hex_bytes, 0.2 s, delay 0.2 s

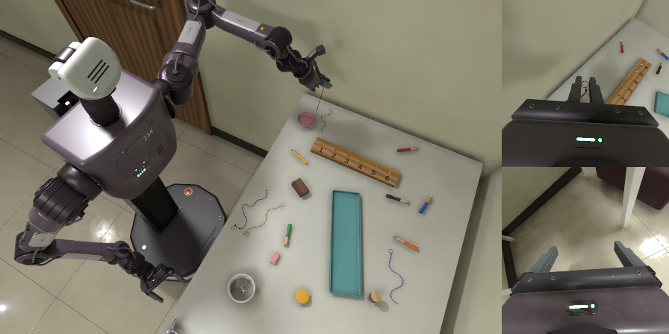R -358 1419 179, 57 73 -38, -76 29 -58, 110. L 259 933 835, 73 67 13, 17 1 -99, 14. Base. Camera 1954, -2 89 46, 100 2 0

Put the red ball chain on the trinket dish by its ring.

7FE7FF7FB8008008000007AC7F079C7AF7F885CE24800800800
